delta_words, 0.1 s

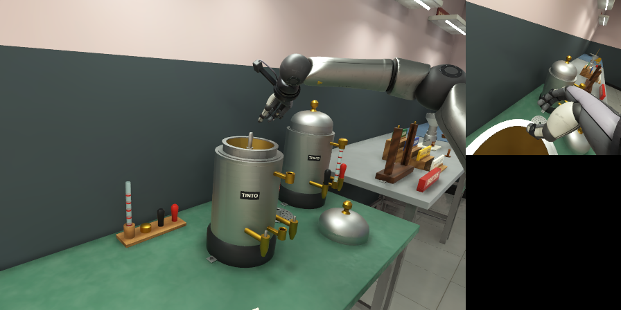R 103 136 839, -47 83 32, 55 -1 84, 36, tips 13 15 104, 20 64 105, 6 64 105, -9 34 55. Base. Camera 525, 2 29 96, 100 -7 0

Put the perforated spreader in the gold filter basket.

R right 34 down 22 away 52 cw 2 open 1t500500500i500500500m500500500r500500499 B500500500
